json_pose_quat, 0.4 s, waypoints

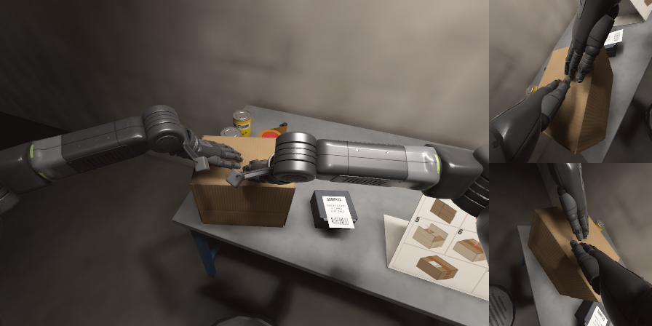R 393 -9 233, -14 -7 -99, 90 41 -16, 32, tips 56 104 74, 27 144 97, 2 158 96, -17 145 97, -39 120 89. L 448 134 230, -6 11 -99, -73 67 12, 31, tips 56 -104 74, 27 -144 96, 5 -156 100, -18 -147 94, -40 -122 85. Base. Head 5 47. Camera 72 8 705, 68 6 -73, 9 -100 0
{"right": {"position": [0.393, -0.009, 0.233], "rotation": [0.041, -0.537, -0.840, 0.066], "gripper": 0.032, "thumb": [0.056, 0.104, 0.074], "index": [0.027, 0.144, 0.097], "middle": [0.002, 0.158, 0.096], "ring": [-0.017, 0.145, 0.097], "little": [-0.039, 0.120, 0.089]}, "left": {"position": [0.448, 0.134, 0.230], "rotation": [0.005, 0.400, -0.914, -0.062], "gripper": 0.031, "thumb": [0.056, -0.104, 0.074], "index": [0.027, -0.144, 0.096], "middle": [0.005, -0.156, 0.100], "ring": [-0.018, -0.147, 0.094], "little": [-0.040, -0.122, 0.085]}, "base": [0.000, 0.000, 0.000], "head": [0.089, 0.820]}

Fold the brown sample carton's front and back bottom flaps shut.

{"right": {"position": [0.393, -0.011, 0.230], "rotation": [0.047, -0.542, -0.836, 0.074], "gripper": 0.029, "thumb": [0.055, 0.104, 0.074], "index": [0.027, 0.143, 0.097], "middle": [0.000, 0.152, 0.103], "ring": [-0.017, 0.144, 0.099], "little": [-0.040, 0.123, 0.085]}, "left": {"position": [0.449, 0.137, 0.226], "rotation": [0.008, 0.401, -0.913, -0.072], "gripper": 0.015, "index": [0.027, -0.143, 0.097], "middle": [0.003, -0.144, 0.111], "ring": [-0.017, -0.144, 0.098]}}
